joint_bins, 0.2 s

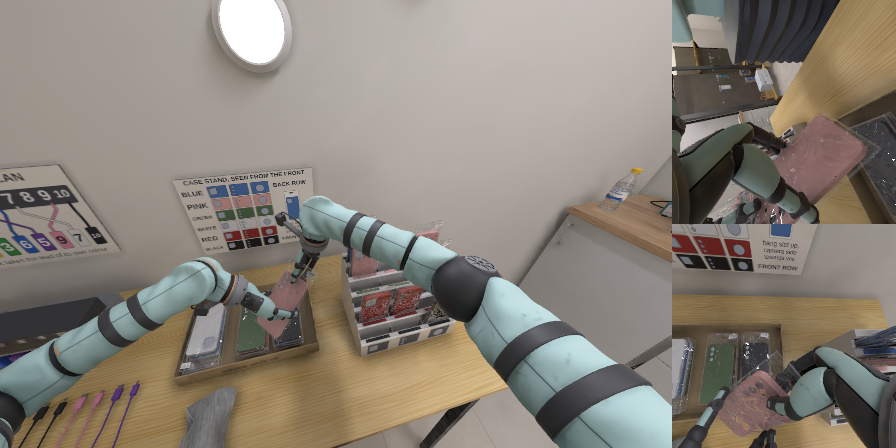R joints 87 5 -63 53 109 -98 119, 484 154 235, -50 44 -74, 73 -24 -64, 7, tips 13 28 105, 20 47 106, 5 47 105. L joints 24 59 -26 117 106 -66 -81, 435 187 196, 68 -24 -70, 48 86 17, 76, tips 12 6 104, 18 -82 106, 3 -83 106. Torso joints 326. Base. Head 6 32. Camera 109 12 674, 82 9 -57, 11 -99 0

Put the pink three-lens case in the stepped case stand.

128 128 128 128 128 128 128 0 128 128 128 128 128 128 128 128 128 128 128 128 128 128 128 128 246 128 133 127 128 125 127 128 124 128 128 128 128 128 128 128
